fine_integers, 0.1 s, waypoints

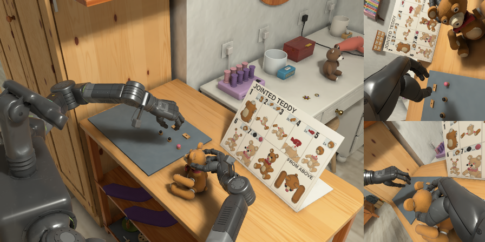R 543 22 148, -52 81 -27, 84 54 -1, 34, tips 16 19 124, 14 91 124, 6 45 63, -10 43 56, -22 41 51. L 553 227 153, 28 27 -92, -81 59 -7, 23, tips 15 -28 124, 23 -66 126, 6 -66 126, -10 -40 66, -22 -40 59. Base. Camera 27 -764 1028, 40 69 -61, 86 -51 -1
54252,2196,14829,-9205,-16698,-6874,3404,1555,1876,12408,1367,9051,12355,629,4509,6265,-1029,4288,5579,-2173,4145,5092,55349,22703,15258,-12633,24426,1602,2302,1488,-2757,12436,2338,-6560,12568,622,-6559,12560,-984,-4050,6584,-2165,-3954,5913,0,0,0

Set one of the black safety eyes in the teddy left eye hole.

54267,2158,14657,-9206,-16696,-6819,1820,1567,5675,11009,2116,3352,10862,632,4431,6315,-1053,4322,5559,-2131,4141,5087,57883,29682,6527,-15345,25473,498,2308,1332,-2697,12437,2330,-6623,12571,624,-6563,12557,-985,-4051,6597,-2149,-3911,5820,-16,-6,-5
